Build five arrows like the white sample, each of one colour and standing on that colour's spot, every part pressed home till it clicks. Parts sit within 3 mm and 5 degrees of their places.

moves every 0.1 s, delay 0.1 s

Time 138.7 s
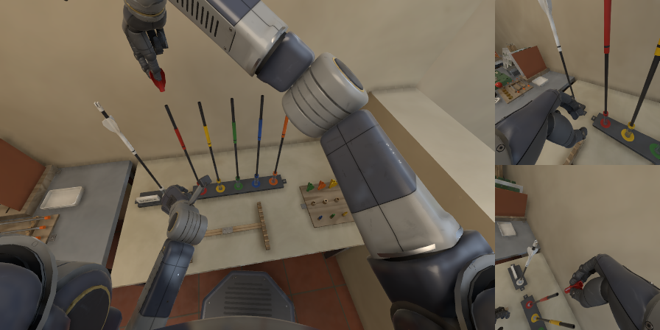C554 R446557358500600500437500578003t515538624i524554625m506558625r490542556l478542551e527544314 L449645326512589545588511454022t516472625i524434625m507435626r490460566l479461560e444629219

hold
Rt500511496i499496499m500493497r500501499
hold
R503500499
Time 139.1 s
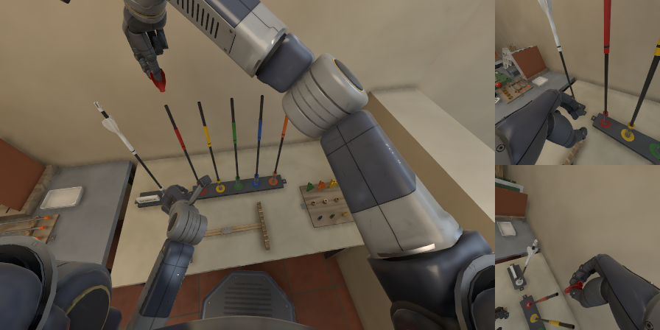C554 R446557359500600500437500578003t515538624i524554625m506558625r490542556l478542551e527544314 L449645326512589545588511454022t516472625i524434625m507435626r490460566l479461560e443629219

R504500498
hold
hold
hold
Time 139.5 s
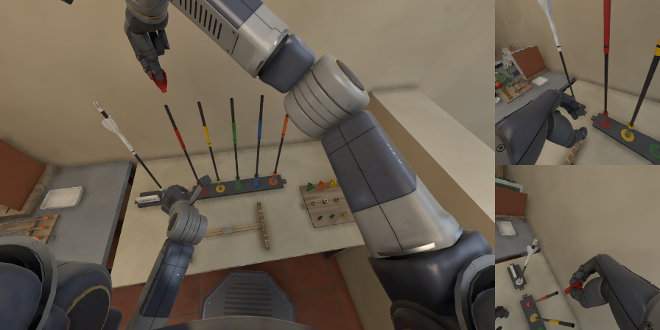C554 R447557358500600500437500578003t514538624i524554626m506558625r490543556l478542551e528544314 L449645326512589545588511454022t516472625i524434625m507435626r490460566l479461560e443629219

R500504495502500502500
R499509491503500505500
R500512491502500505500
R501513493502500503500
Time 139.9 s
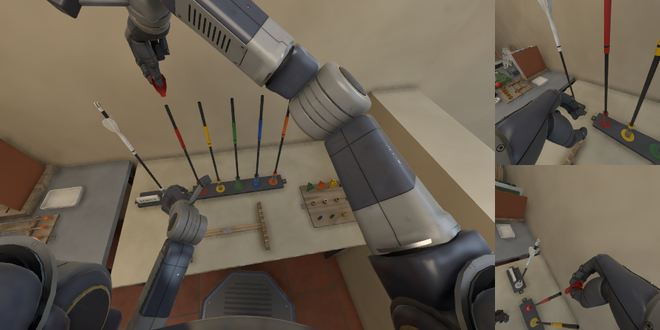C554 R446560356496600503437495578003t514538624i524554626m506558625r490543556l478542551e531547316 L449645326512589545588511454022t516472625i524434625m507435626r490460566l479461560e444629219

R501513495501500502500
R500512497
R500510499
R501508499
